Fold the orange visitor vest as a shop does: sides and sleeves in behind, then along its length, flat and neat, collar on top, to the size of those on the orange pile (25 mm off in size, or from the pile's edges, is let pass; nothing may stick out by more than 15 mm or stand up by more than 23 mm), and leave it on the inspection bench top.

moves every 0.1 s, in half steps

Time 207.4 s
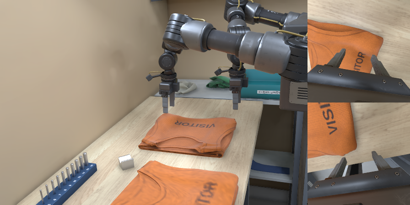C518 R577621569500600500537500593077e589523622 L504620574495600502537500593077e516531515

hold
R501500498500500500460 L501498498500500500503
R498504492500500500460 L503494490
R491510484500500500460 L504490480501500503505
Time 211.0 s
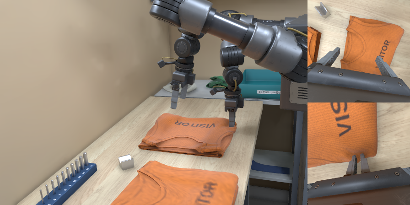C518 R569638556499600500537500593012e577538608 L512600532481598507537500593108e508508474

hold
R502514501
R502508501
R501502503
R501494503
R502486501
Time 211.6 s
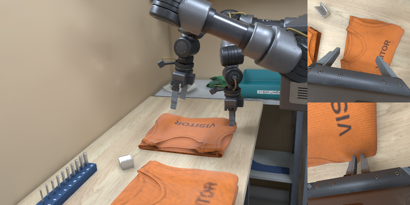C518 R569637556500600500537500593012e577537608 L512600532481598507537500593108e508508474

R500478500
R500472500500500500505
R502470501
R504468502500500500518
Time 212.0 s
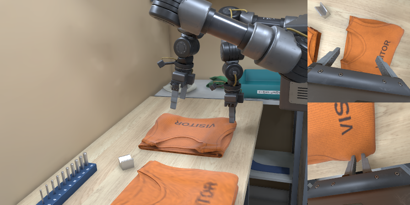C518 R569632556500600500537500593017e578533608 L512600532481598507537500593108e508508474

R507468504
R512470504500500500516
R515476506
R515480506500500500514
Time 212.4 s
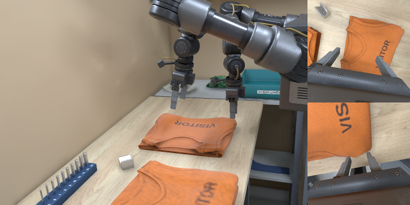C518 R571626557500600500537500593047e580528610 L512600532481598507537500593108e508508474

R515484506
R513486505
hold
R504498502
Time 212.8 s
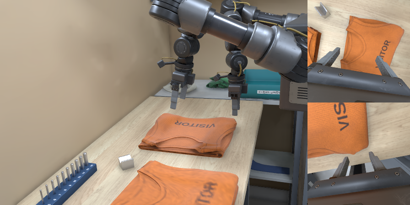C518 R574623558500600500537500593061e581526611 L512600532481598507537500593108e508508474

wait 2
R500500500
R502498501500500500515
R506494510
R512490520500500500534
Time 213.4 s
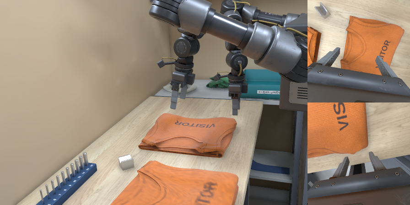C518 R574623558500600500537500593063e582525612 L512600532481598507537500593108e508508474

R516486529
R517484532500500500532
R517482532e525478529
R515484526
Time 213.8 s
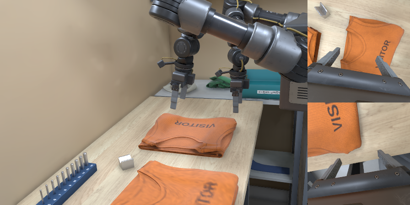C518 R577620564500600500537500593110e586523617 L512600532481598507537501593108e508508474

hold
R504498505
hold
hold
hold
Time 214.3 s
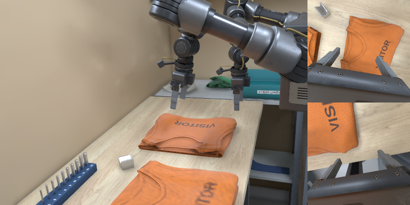C518 R578619566500600500537500593110e588521619 L512600532481598507537500593108e508508473

R501490503
R503478506501500503500
R504464509502500508500
R506458510504500509500
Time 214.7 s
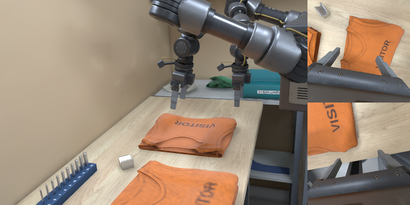C518 R579614567497600501537500593110e589518620 L512600532481598507537500593108e508508473

R505452512504500509500
R504450514504500509500
R504452514504500509500
R505454512502500508500
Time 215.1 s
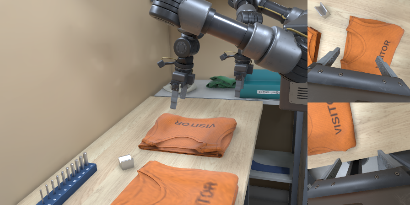C518 R580605570490599504537500593110e595509621 L512600532481598507537500593108e508508473

R506462510502500508500
R505470507
R503484504501500503500
hold
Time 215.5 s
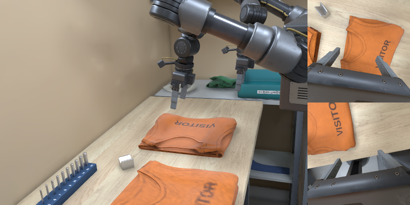C518 R581600571487599505537500593110e599503622 L512600532481598507537500593108e508508473

hold
hold
R500500500
hold
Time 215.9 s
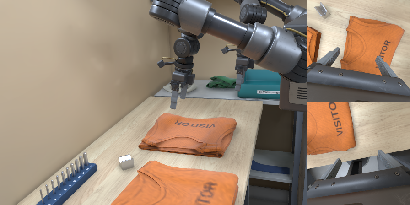C518 R580600571487599505537500593110e599503622 L512600532481598507537500593108e508508473

hold
hold
hold
hold
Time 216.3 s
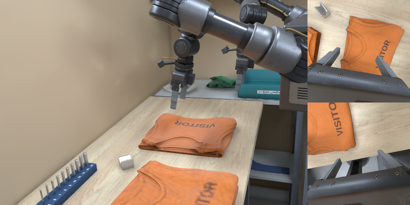C518 R580600571487599505537500593110e599503622 L512600532481598507537500593108e508508474

done
